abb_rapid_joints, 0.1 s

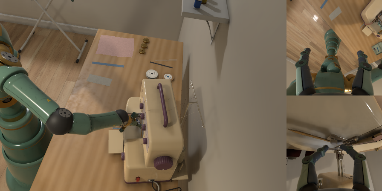R joints 47 74 -73 75 90 -22 -99, 433 -444 134, 62 3 -78, -8 100 -2, 21, tips 0 -16 97, 0 16 97. L joints 151 4 -122 67 -29 98 -41, 358 -14 566, 0 0 -100, 0 -100 0, 83, tips 0 50 96, 0 -49 97. Torso joints 453. Camera 5 -888 1069, 45 46 -77, 79 -61 10
T_ROB_R: MoveAbsJ [47.1,74.4,-73.2,75.2,90.2,-22.0,-98.7], vmax, fine, tool0;
T_ROB_R: g_MoveTo 20.8;
T_ROB_R: Set_thumb [0.0,-16.0,96.6];
T_ROB_R: Set_index [0.0,15.7,96.6];
T_ROB_L: MoveAbsJ [151.1,4.3,-121.5,66.8,-28.9,97.7,-40.6], vmax, fine, tool0;
T_ROB_L: g_MoveTo 83.2;
T_ROB_L: Set_thumb [0.0,49.7,96.4];
T_ROB_L: Set_index [0.0,-49.3,96.7];
Set_torso [452.7];

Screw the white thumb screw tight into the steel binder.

T_ROB_R: MoveAbsJ [47.5,75.2,-73.0,76.2,89.5,-22.6,-97.7], vmax, fine, tool0;
T_ROB_R: g_MoveTo 20.5;
T_ROB_R: Set_thumb [0.0,-16.1,96.6];
T_ROB_R: Set_index [0.0,15.3,96.5];
